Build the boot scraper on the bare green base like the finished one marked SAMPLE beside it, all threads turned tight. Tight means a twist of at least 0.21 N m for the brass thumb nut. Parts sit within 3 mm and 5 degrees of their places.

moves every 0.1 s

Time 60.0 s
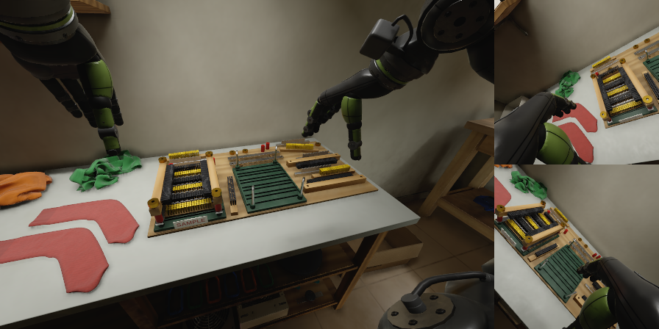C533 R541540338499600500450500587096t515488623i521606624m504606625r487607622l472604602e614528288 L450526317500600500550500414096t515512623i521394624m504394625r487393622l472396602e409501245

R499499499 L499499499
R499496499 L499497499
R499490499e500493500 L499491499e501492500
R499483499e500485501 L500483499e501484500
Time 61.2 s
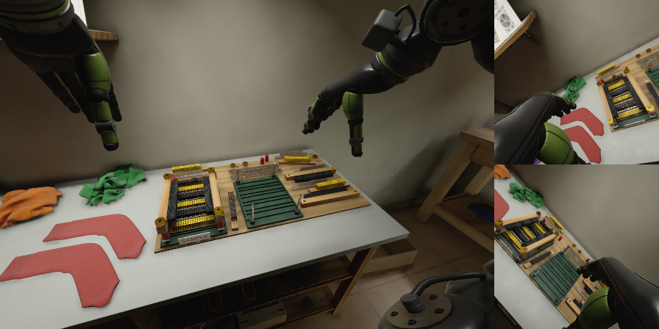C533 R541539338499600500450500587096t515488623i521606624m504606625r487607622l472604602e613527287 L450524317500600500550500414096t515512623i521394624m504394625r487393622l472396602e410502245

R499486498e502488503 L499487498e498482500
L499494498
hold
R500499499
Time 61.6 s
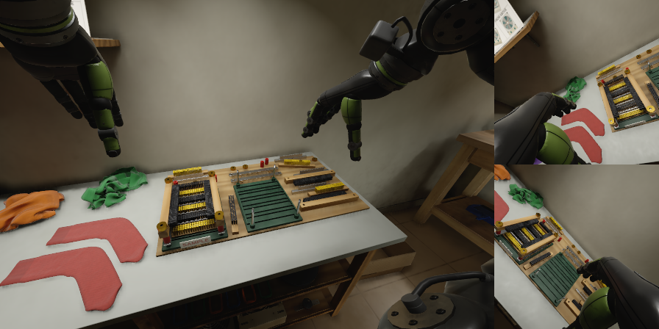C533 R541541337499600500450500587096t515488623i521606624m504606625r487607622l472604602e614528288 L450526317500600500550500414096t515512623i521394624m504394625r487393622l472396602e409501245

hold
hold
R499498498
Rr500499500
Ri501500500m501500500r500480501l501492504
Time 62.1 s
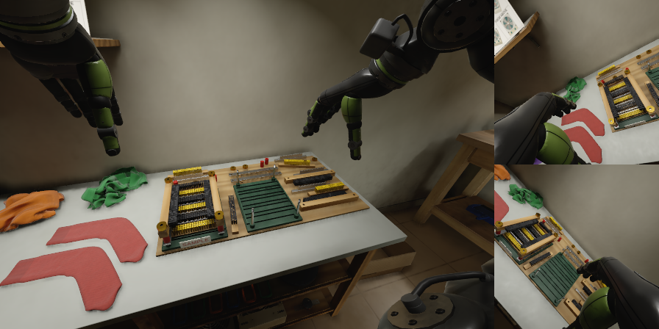C533 R541540338499600500450500587096t515488623i521606624m504606625r487607622l472604602e614528288 L450526317500600500550500414096t515512623i521394624m504394625r487393622l472396602e409501245

Ri502500500m502500500r501448487l503463506
Ri502500500r502438457l507439486
Rr502459447l506447460
Rr502486461l505474456
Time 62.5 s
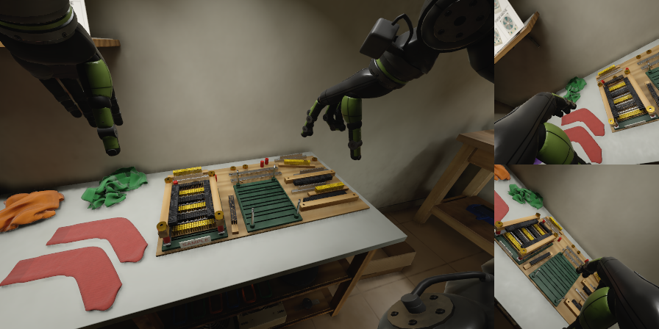C533 R541540338499600500450500587096t515488623i523605624m506606625r489541583l478543589e614528287 L450526317500600500550500414096t515512623i521394624m504394625r487393622l472396602e409501245

Rr501498487l501496474
Rr500500498l500500491
Rr500500498l500500498
Rr500501497l500500498 B500496502
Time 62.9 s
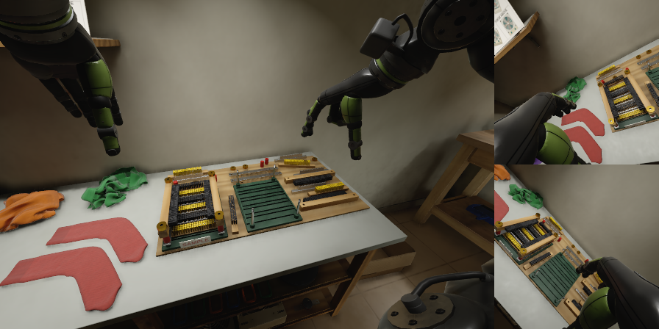C533 R541540338499600500450500587096t515488623i523606624m506606625r490540569l479538563e614528287 L450526317500600500550500414096t515512623i521394624m504394625r487393622l472396602e409501245

Rr500500498l500500498 B499490506
Rr500500499 B498482510
Rr500500499l500500498 B498475513
B498468517
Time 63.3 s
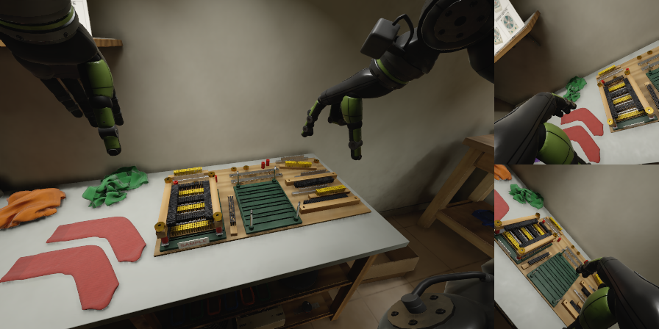C533 R541540338500600500450500587096t515488623i523606624m506606625r490540566l479539561e615528288 L450526317500600500550500414096t515512623i521394624m504394625r487393622l472396602e411501246

B497463521
B497457524
B497453526
B496449528
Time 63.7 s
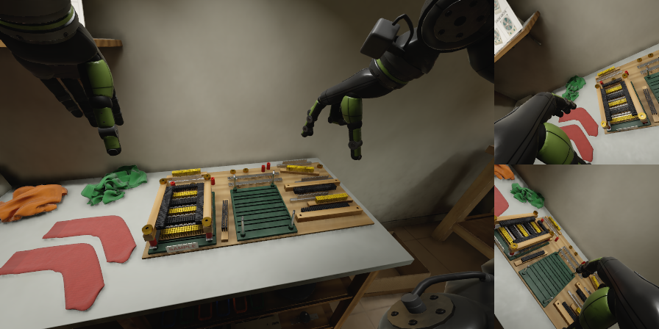C533 R541540338499600500450500587096t515488623i523606624m506606625r490540566l478539560e614528288 L450525317500600500550500414096t515512623i521394624m504394625r487393622l472396602e410501246

B496447529
B497445530
B497443531
B496443532
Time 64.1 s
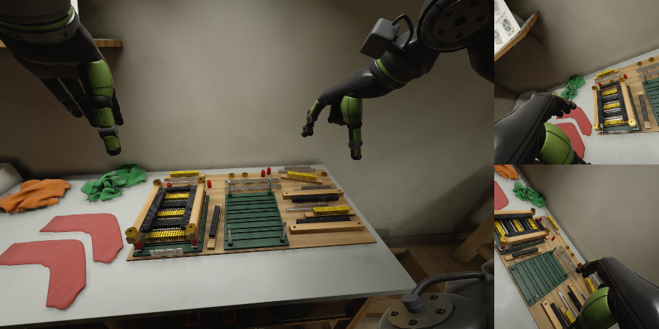C533 R541540338499600500450500587096t515488623i523606624m506606625r490540566l478539560e614528288 L450525317500600500550500414096t515512623i521394624m504394625r487393622l472396602e409501246

B496443531
B496446530
B497449528
B497452527
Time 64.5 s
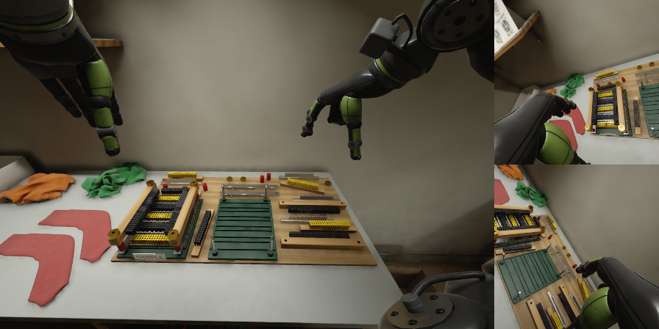C533 R540540338499600500450500587096t515488623i523606624m506606625r490540566l478539560e613527287 L450525317499600500550500414096t515512623i521394624m504394625r487393622l472396602e408501245

B497457523
B497462521
B497469518
B498475515
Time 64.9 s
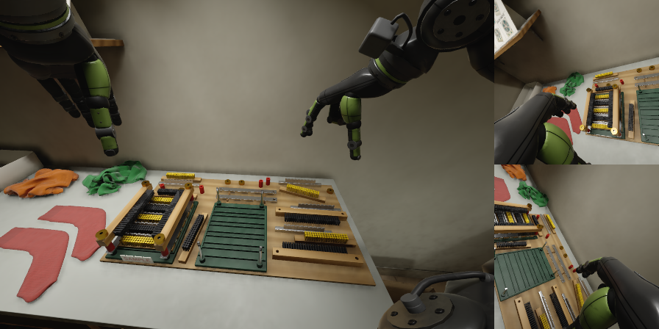C533 R540540337499600499450500587096t515488623i523606624m506606625r490540566l478539560e613527287 L449525317500600500550500414096t515512623i521394624m504394625r487393622l472396602e408501244

B498482510
B499488506
hold
hold
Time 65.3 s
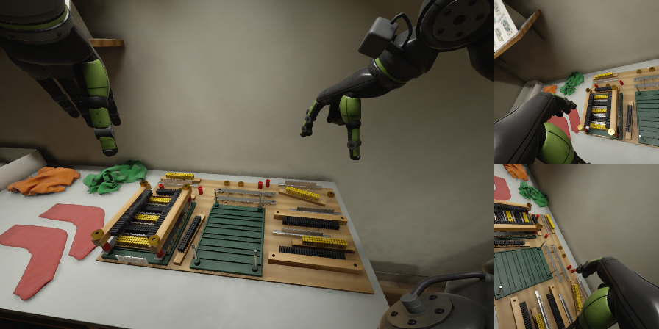C533 R540540337499600500450500587096t515488623i523606624m506606625r490540566l478539560e613527287 L449525317500600500550500414096t515512623i521394624m504394625r487393622l472396602e408501244

hold
hold
hold
hold
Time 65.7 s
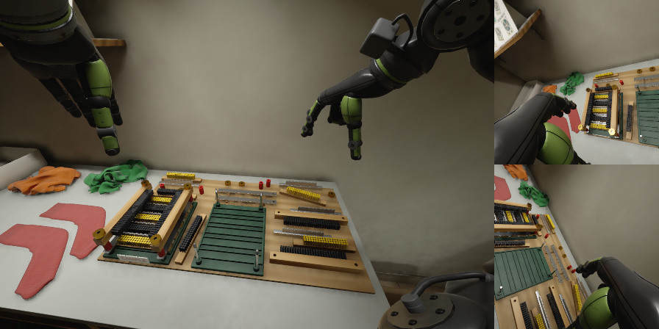C533 R541540338500600500450500587096t515488623i523606624m506606625r490540566l478539560e614528288 L450526317500600500550500414096t515512623i521394624m504394625r487393622l472396602e410501245

R501500501
R500504507500501500500
R500513520500504501500e500513513
R503525534501507501500e499524522 L498499498
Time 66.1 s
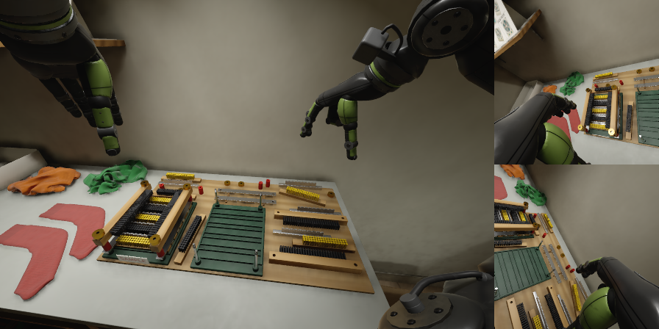C533 R541543342498600500453500588096t515488623i523606624m506606625r490540566l478539560e614530290 L450525317500600500550500414096t515512623i521394624m504394625r487393622l472396602e409501245

R506537545501508501500e498533526
R509546549500510501500e497538525
R511552546500511500500e496541522
R511555539500511499500e496542517
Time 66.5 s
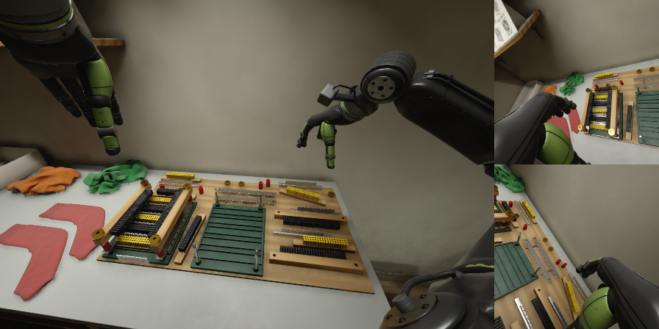C533 R545563363497600499465500594096t515488623i523606624m506606625r490540566l478539560e612545300 L450525317500600500550500414096t515512623i521394624m504394625r487393622l472396602e409501245

R511550529501510498500
R509540519501507498500
R505524509501504499500
R502509502500502499500
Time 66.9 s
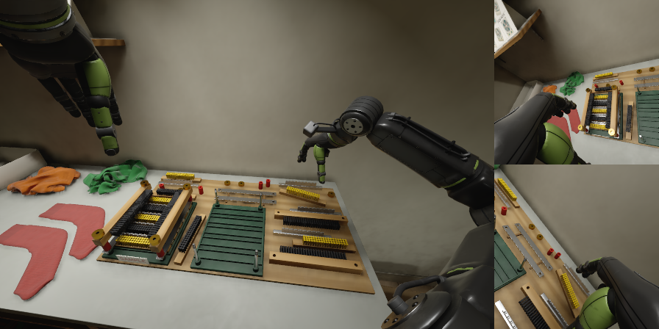C533 R549581373499600500476500597096t515488623i523606624m506606625r490540566l478539560e611559304 L450525317500600500550500414096t515512623i521394624m504394625r487393622l472396602e409501245

hold
R500498499
hold
hold
hold
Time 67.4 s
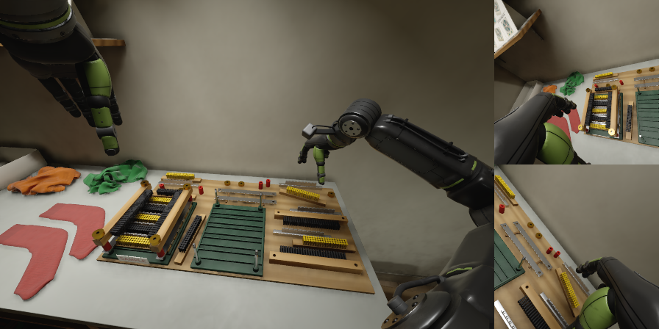C533 R549582373500600499476501597096t515488623i523606624m506606625r490540566l478539560e611558304 L450525317500600500550500414096t515512623i521394624m504394625r487393622l472396602e409501245

R499497498
R499497497
R499497497
hold
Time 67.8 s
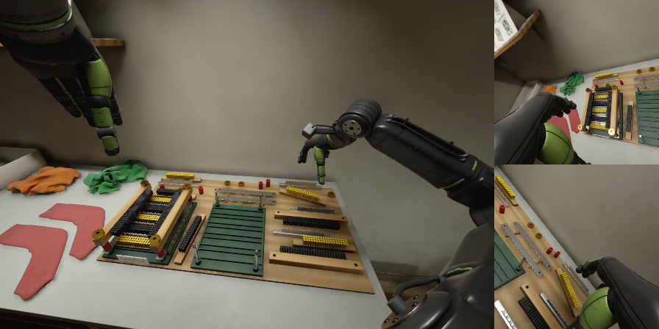C533 R549581373500600499476500597096t515488623i523606624m506606625r490540566l478539560e611558304 L450525317500600500550500414096t515512623i521394624m504394625r487393622l472396602e409501245

hold
hold
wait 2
Re498511503
Rt500501500i500499500m500499500
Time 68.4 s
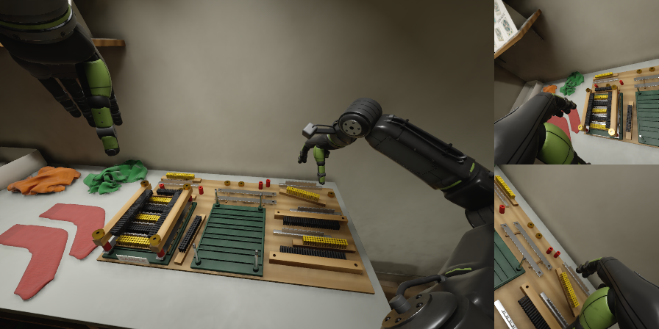C533 R549581373499600500476500597096t515488623i523605624m506606625r490540566l478539560e611560304 L450525317500600500550500414096t515512623i521394624m504394625r487393622l472396602e409501245

R501502506500501500500t500512501i500485501m500488500e496510505 L493504496
R504509518500503500500e491513511 L484511492
R504512529501504500500t500514501i501487500m500488500 L477517490
R505516538500505500500t500511500i501489500m500488500 L471521488
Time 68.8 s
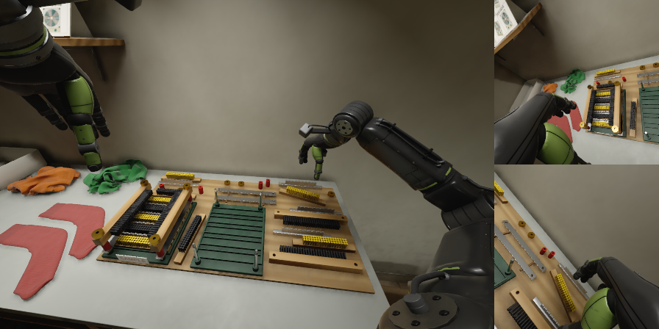C533 R551585383499600500481500598074t515502624i524589625m506593625r490540566l478539560e607566309 L442531314500600500550500414096t515512623i521394624m504394625r487393622l472396602e403504242

R506520544500506500500t500512500i500488500m500488500 L467523487
R507523546500506500500t500512500i500488500m500488500 L467525486
R509525544501507500500t500511500i500488500m500488500 L467525486e474517480
R510528543501508500500t500510500i500488500m501488500 L467525485e476518478
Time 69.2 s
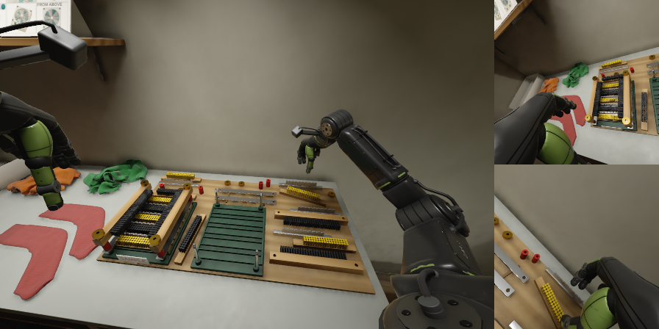C533 R555597403499600499491501600044t515516625i524573625m506577625r490540566l478539560e595577318 L428543309500600500550500414096t515512623i521394624m504394625r487393622l472396602e391512233

R510530541501508499500t500509500i500488500m501488500 L468524485e478520478
R510533538501509499500t500510500m500488500 L468525486e479521478
R511537535501511500500t500510500i500495500m500494500 L467524486
R511542529501512500500t500509500i500497500m500494500 L467524486
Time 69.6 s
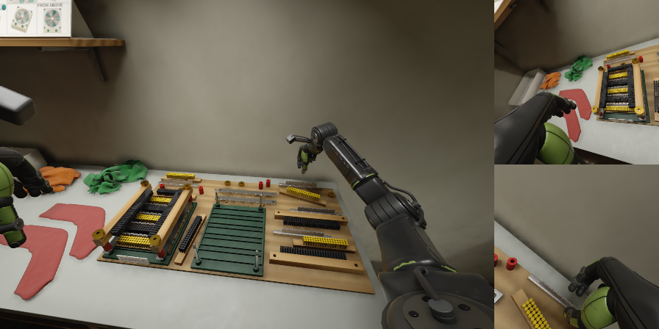C533 R559612420499600499505501600021t515528625i524563625m506565626r490540566l478539560e583581325 L414554303500600500550500414096t515512623i521394624m504394625r487393622l472396602e381522223

R511545521501512500500t500505499i499495499m500496499 L467525486
R510540512502510499500t500500499i500499500m500498500 L467525486
R508531505502508499500t500506498i500497499m500497498l500500499 L467525485
R505516501501505500500t500499500i500501500m500500501 L467525485
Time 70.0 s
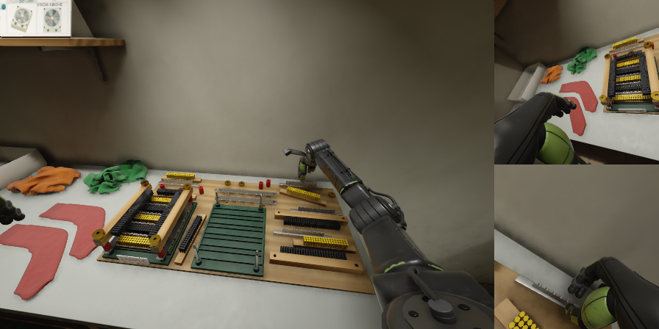C533 R562627425500600500517500599014t515531624i524561625m506561625r490540566l478539560e576585327 L401564298500600500550500414096t515512623i521394624m504394625r487393622l472396602e375532211

Rt500503500i500498500m500498500 L467525486
Rt501508498i499495499m499495499r500500497l501501498 L467525486e496517475
Rt500498501i500501501m500501500r500500499l501500499 L468524487
Rt500497501r500500501l500500501 L472520489
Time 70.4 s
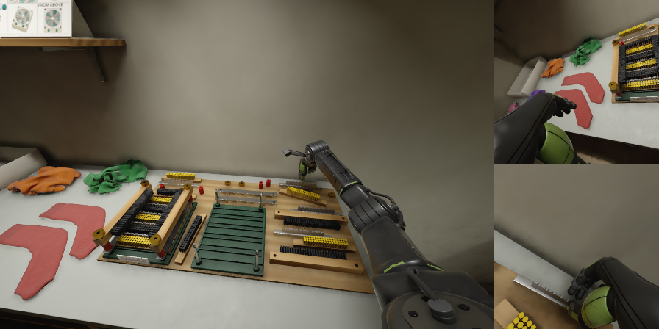C533 R563628426499600500519500598009t516535623i523559625m506559625r490540564l479539558e576586327 L385577292500600500550500414096t515512623i521394624m504394625r487393622l472396602e373541200

Ri501504501l500500502 L478516491
L489508494
hold
L501499499
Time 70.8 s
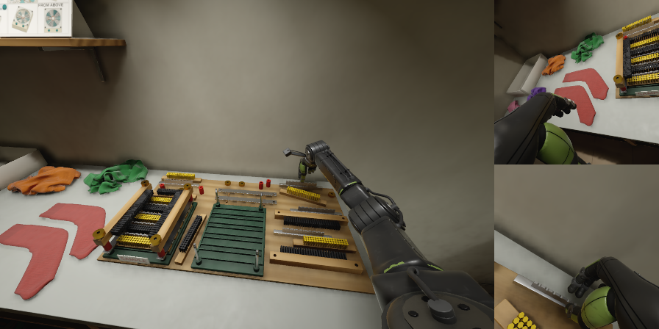C533 R563628426499600500519500598014t515532624i524561626m506562625r490540566l479539560e576586327 L381580290500600500550500414096t515512623i521394624m504394625r487393622l472396602e373544196

hold
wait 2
L500498498
hold
hold
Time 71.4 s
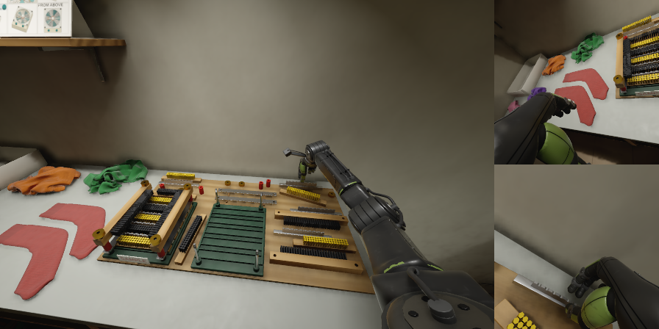C533 R563628426499600500519500598014t515532624i524561626m506562625r490540566l479539560e576586327 L381580290499600500550500414096t515512623i521394624m504394625r487393622l472396602e373544196

R501503500500496500500 L500499498
R502508501501493500500
R501513501
R501515500500499500500
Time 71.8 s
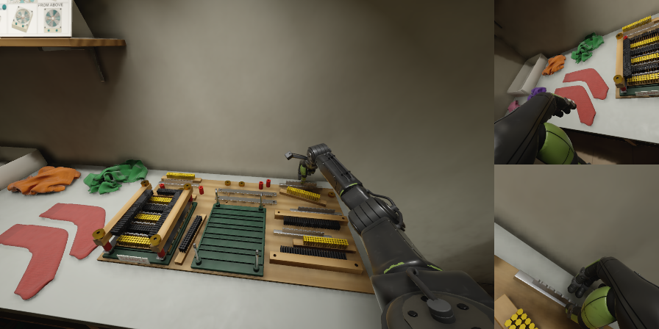C533 R563632427499600501513499599014t515532624i524561626m506562625r490540566l479539560e575587327 L381580290499600500550500414096t515512623i521394624m504394625r487393622l472396602e373544196

R500510499
hold
hold
hold
hold
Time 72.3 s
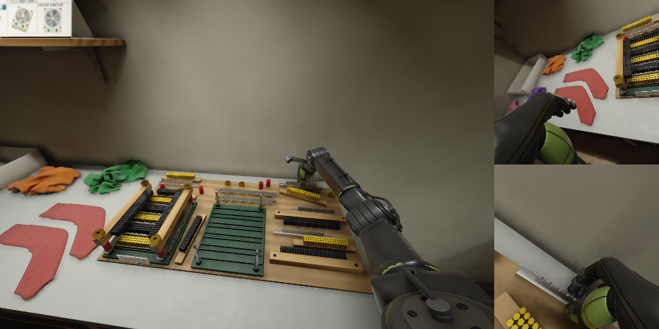C533 R563635427499600501513499599014t515532624i524561626m506562625r490540566l479539560e575587327 L381580290499600500550500414096t515512623i521394624m504394625r487393622l472396602e373544196

hold
Rt500505500i500494500m500495500
hold
Ri500494500m500495500
Rt500504500i500493500m500495500
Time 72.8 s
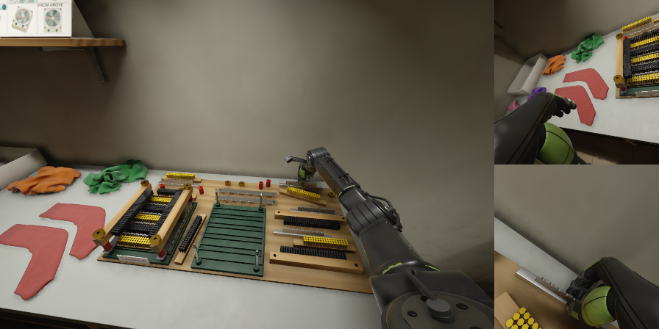C533 R563635427499600501513499599004t516537624i524555626m506556625r490540566l479539560e575587327 L381580290499600500550500414096t515512623i521394624m504394625r487393622l472396602e373544196

Rt500504500m500495500
Rt500502500i499497499m500495500
Rt500506498i498495498m500498498r500500499l500500499
Rt501513495i498493497m499496497r500500497l500500497
